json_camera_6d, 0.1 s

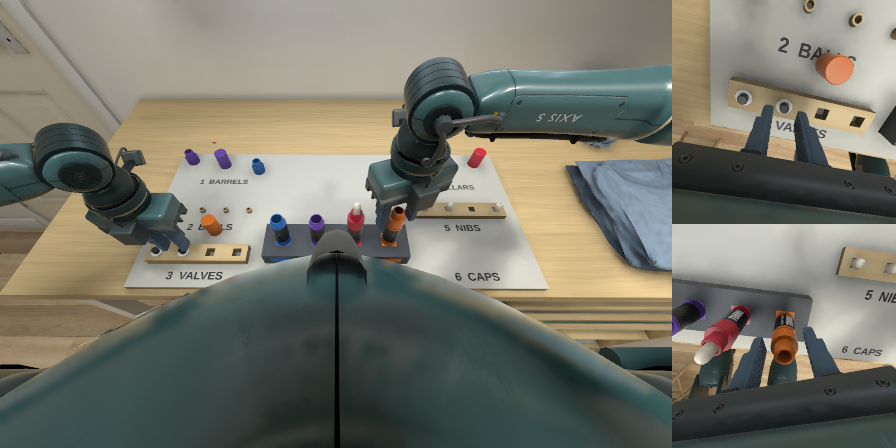R 102 -12 436, 0 54 84, 94 -28 19, 44. L -298 36 472, 0 53 85, 100 0 0, 26. Base. Head 0 57. Camera 483, 0 -54 -84
{"right": {"position": [0.102, -0.012, 0.436], "rotation": [-0.337, -0.793, 0.508, 0.942, -0.281, 0.185], "gripper": 0.044}, "left": {"position": [-0.298, 0.036, 0.472], "rotation": [-0.004, -0.847, 0.532, 1.000, -0.003, 0.003], "gripper": 0.026}, "base": [0.000, 0.000, 0.000], "head": [0.002, 0.999]}

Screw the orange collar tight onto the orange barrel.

{"right": {"position": [0.101, -0.012, 0.436], "rotation": [-0.734, -0.572, 0.366, 0.680, -0.615, 0.400], "gripper": 0.044}, "left": {"position": [-0.298, 0.036, 0.472], "rotation": [-0.004, -0.846, 0.533, 1.000, -0.004, 0.003], "gripper": 0.026}, "base": [0.000, 0.000, 0.000], "head": [0.003, 0.998]}
